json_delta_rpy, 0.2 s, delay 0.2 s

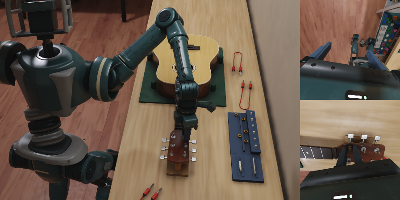R -45 -549 111, 0 0 -100, -88 -47 0, 19. L 308 281 344, 0 0 -100, 0 -100 0, 110. Base. Camera -1027 -720 1119, 73 23 -65, 28 -96 -2

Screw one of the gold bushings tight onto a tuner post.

{"right": {"position": {"x": 0.0, "y": 0.3, "z": 0.0}, "rotation": {"roll": 0.2, "pitch": -0.1, "yaw": 22.8}}}
